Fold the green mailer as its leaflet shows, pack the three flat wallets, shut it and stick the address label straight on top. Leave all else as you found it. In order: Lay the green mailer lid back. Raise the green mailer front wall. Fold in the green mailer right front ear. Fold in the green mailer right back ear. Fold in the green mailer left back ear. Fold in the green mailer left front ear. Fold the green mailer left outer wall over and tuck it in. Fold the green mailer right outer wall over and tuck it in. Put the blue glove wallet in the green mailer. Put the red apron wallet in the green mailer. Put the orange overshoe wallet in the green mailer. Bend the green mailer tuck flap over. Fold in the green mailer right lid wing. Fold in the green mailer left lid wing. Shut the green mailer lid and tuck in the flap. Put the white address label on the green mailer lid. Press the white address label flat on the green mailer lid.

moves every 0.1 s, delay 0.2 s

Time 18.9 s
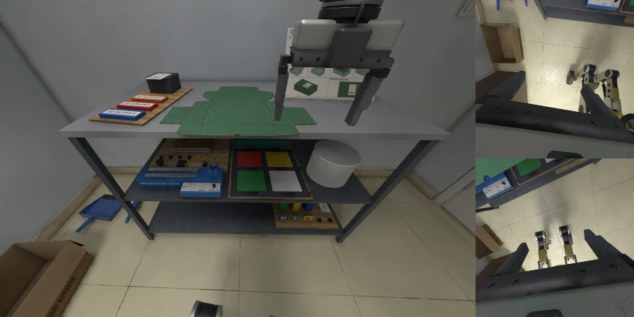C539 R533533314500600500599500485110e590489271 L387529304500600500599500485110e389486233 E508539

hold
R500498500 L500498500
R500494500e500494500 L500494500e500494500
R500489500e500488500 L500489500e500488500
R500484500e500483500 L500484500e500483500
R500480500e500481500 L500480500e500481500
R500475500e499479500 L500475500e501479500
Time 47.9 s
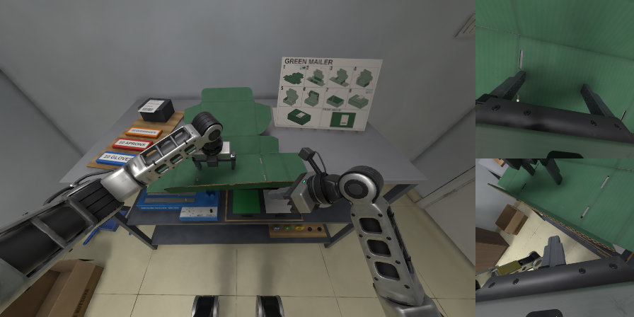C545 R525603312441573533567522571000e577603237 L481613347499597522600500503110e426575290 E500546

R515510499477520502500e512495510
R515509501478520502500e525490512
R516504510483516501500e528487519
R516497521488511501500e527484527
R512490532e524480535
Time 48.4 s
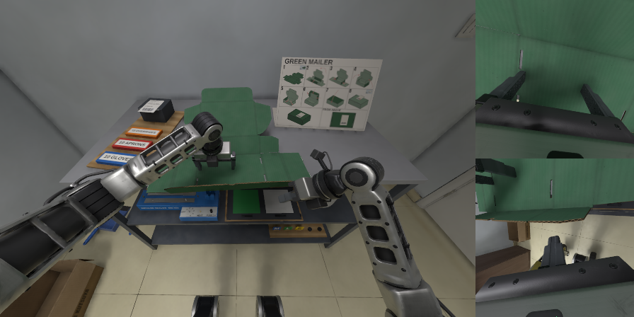C545 R533608311448583520585546525000e581601242 L481613347499597522600500503110e426575290 E500546

R506487540498501500500e511482539
R492488541
R478490536
R466493525
R459497513
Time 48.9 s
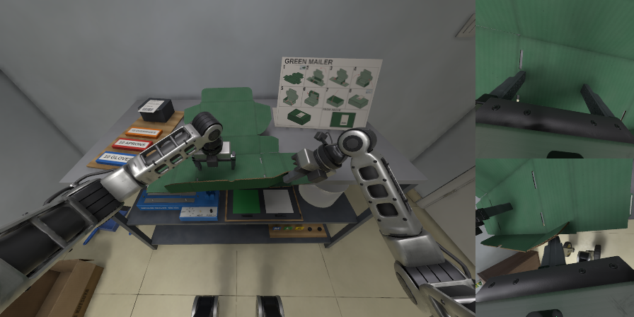C545 R537604328450585516586549511000e588592261 L481613347499597522600500503110e426575290 E500546

R460502499
R466506487
R473509480
R481509481
R494504495
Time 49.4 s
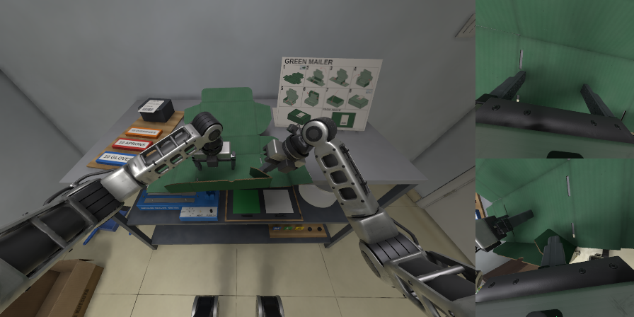C545 R518603332450585516587549511000e576593270 L481613347499597522600500503110e426575290 E500546

R506497510
R515494518
R520494519
R525495515
R528497511
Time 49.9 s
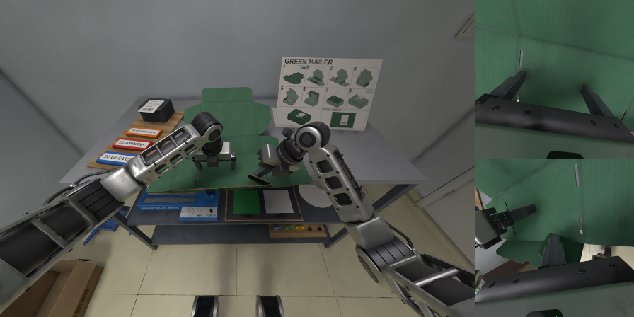C545 R516603331450585516586549511000e576593269 L481613347499597522600500503110e426575290 E500546

R530500509501501500500
R532502511502501500500
R534503522504501501500
R536502535507502502500
R536502542508502501500
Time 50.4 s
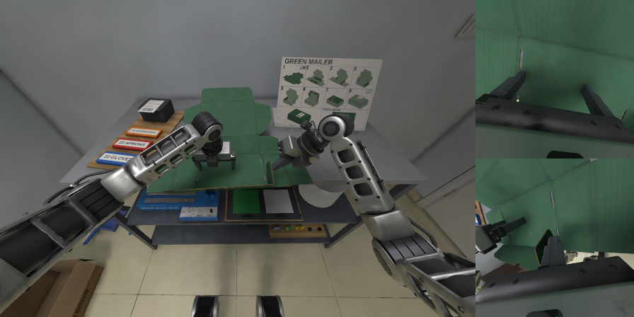C545 R532602338450585518586549511000e583590270 L481613347499597522600500503110e426575290 E500546

R534503545507502501500
R524506549506502501500
R513509552504501500500
R503510550
R498510548
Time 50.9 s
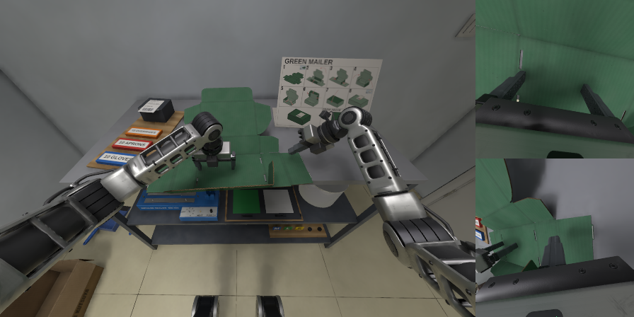C545 R550603360448580530585550515000e586584276 L481613347499597522600500503110e426575290 E500546

R491510543
R484509535
R476507521
R470503506
R474496490499501498500
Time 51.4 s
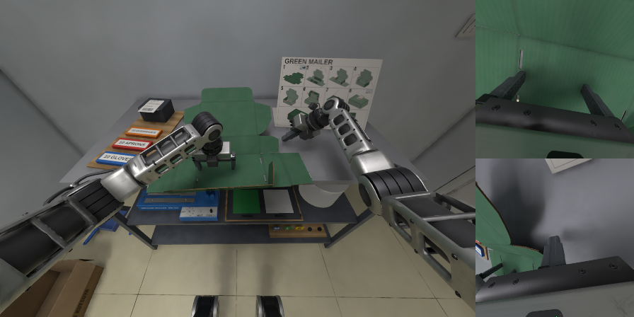C545 R548608383448580531585550516000e574568295 L481613347499597522600500503110e426575290 E500546

R488487475497500495500
R494482466496500494500
R488485462496500493500
R477490464496499494500
R467493470496499496500
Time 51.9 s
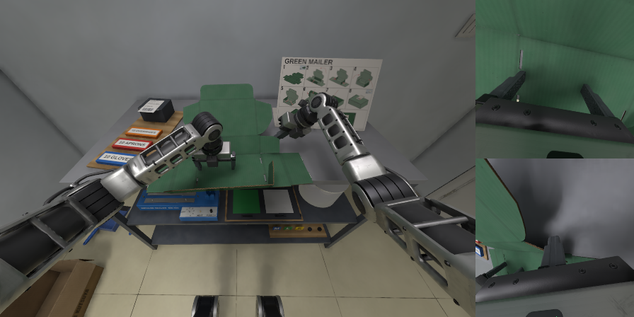C545 R538603376453583529588545514000e574574291 L481613347499597522600500503110e426575290 E500546

R461498480497500497500
R458503492498500498500
R461509503
R466513512
R476514514
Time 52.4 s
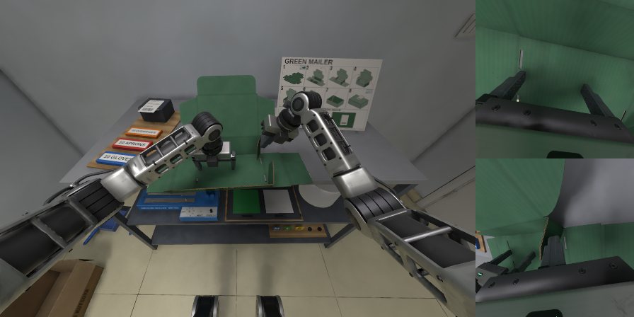C545 R521600363460588525592538511000e569580288 L481613347499597522600500503110e426575291 E500546

R487510511
R499500504
R510488496
R519482493
R523482495
